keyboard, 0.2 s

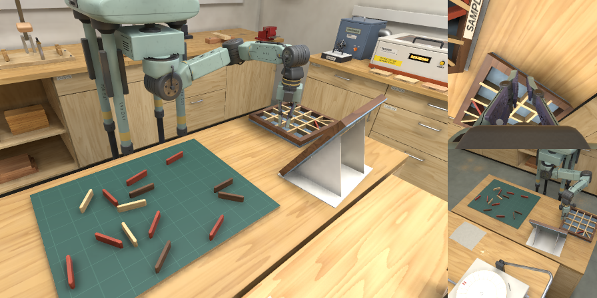R 251 467 924, 1 100 2, -96 1 27, 15. Base. Camera 548, 2 55 84, 100 -4 0

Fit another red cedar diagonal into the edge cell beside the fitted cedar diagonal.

> a40 s20 e3
